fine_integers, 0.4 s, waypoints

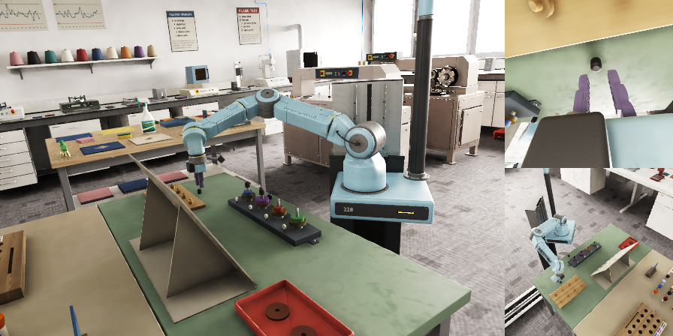R 173 -602 41, -1 0 -100, -64 -77 0, 26. Base. Camera 1317 25 481, -90 -32 -29, -31 95 -8
17340,-60175,4101,-29536,10660,110,2562,0,0,0

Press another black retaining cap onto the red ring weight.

17708,-60561,3095,-29531,10770,13,2562,-39,-45,-1
